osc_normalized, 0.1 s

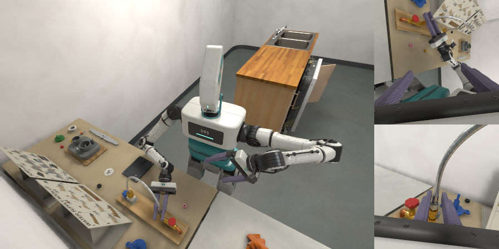R 568 -43 121, 91 38 -17, 39 -92 0, 26. L 332 143 315, 8 -78 -63, 8 -62 78, 128. Base. Camera 825 302 1033, -65 -39 -65, -48 88 -5

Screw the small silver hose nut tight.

[0.021, 0.034, 0.005, 0.000, 0.000, 0.000, 0.61, 0.000, 0.000, 0.000, 0.000, 0.000, 0.000, -1.00, 0.000, 0.000, 0.000]
